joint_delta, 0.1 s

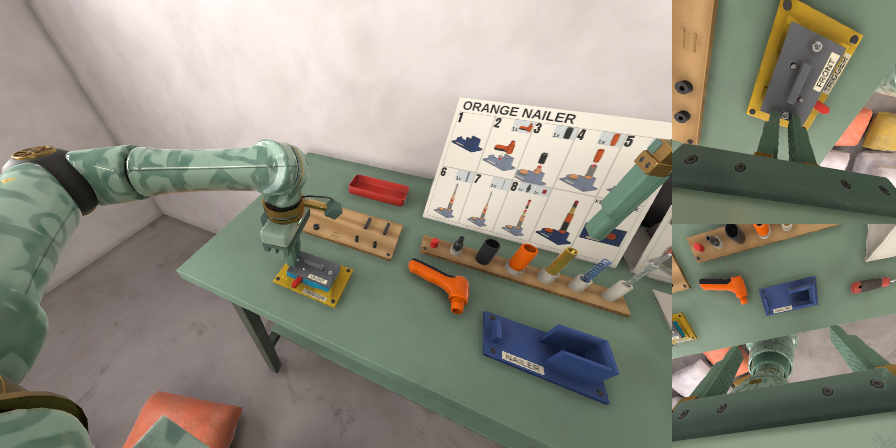R joints 131 43 -87 104 -115 134 -165, 469 -199 279, -1 -1 -100, 0 -100 1, 110. L joints 96 56 -87 119 120 -109 16, 463 245 47, 0 1 -100, -99 -14 0, 12. Torso joints 211. Base. Head 24 43. Camera 200 33 448, 67 29 -69, 40 -92 0

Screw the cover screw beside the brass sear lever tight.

L529501464504498525758500 B500500500
